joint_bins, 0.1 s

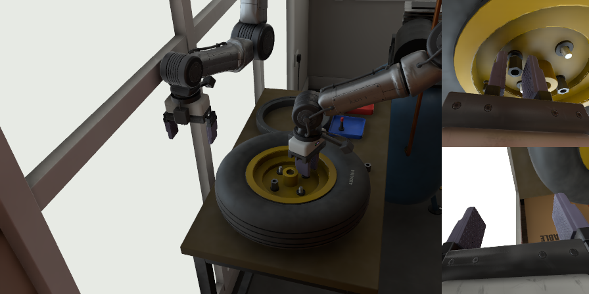R joints 6 1 12 101 -1 -106 -13, 420 -315 252, 0 0 -100, 0 100 0, 94. L joints 40 5 -102 74 42 -66 -27, 323 -49 116, 1 0 -100, 92 -39 1, 24. Torso joints 656. Camera 1198 94 837, -74 -32 -59, -33 94 -10

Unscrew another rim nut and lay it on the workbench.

128 128 128 128 128 128 128 255 134 126 118 127 135 133 89 64 128
